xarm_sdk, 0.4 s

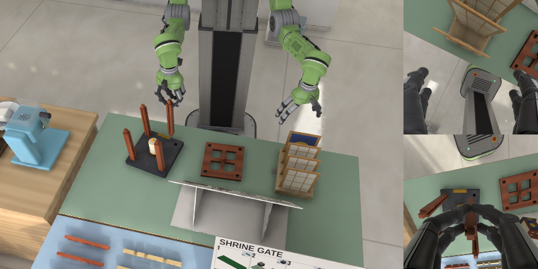R 435 -187 1053, 0 -1 -100, 28 96 -1, 0, tips 18 -6 146, 18 7 146, -18 16 147, -18 -16 146. L 425 287 1010, 0 0 -100, 32 -95 0, 126, tips 18 74 147, 18 -74 147, -18 -74 147, -18 74 147. Base. Camera 1305 2 2031, -59 -5 -80, -9 100 0
right.set_servo_cartesian([435.4, -187.2, 1052.6, -179.3, 0.0, 163.7])
right.set_gripper_position(0)
right.move_thumb(18.0, -6.1, 146.3)
right.move_index(18.4, 7.0, 145.9)
right.move_middle(-18.4, 16.0, 146.5)
right.move_ring(-18.4, -16.3, 146.5)
left.set_servo_cartesian([425.5, 287.3, 1010.2, 179.8, -0.2, 18.6])
left.set_gripper_position(850)
left.move_thumb(18.4, 74.0, 146.6)
left.move_index(18.4, -74.1, 146.5)
left.move_middle(-18.4, -74.1, 146.5)
left.move_ring(-18.4, 74.1, 146.5)
base.move(0.0, 0.0, 0.0)

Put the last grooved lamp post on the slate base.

right.set_servo_cartesian([434.0, -170.0, 1010.9, -179.5, 0.1, 161.9])
right.move_thumb(18.0, -3.9, 145.5)
right.move_index(18.4, 3.7, 144.6)
right.move_middle(-18.4, 11.3, 145.1)
right.move_ring(-18.4, -11.5, 145.1)
left.set_servo_cartesian([425.1, 287.2, 1010.6, 179.8, -0.3, 18.6])
base.move(-0.1, 0.0, 0.0)
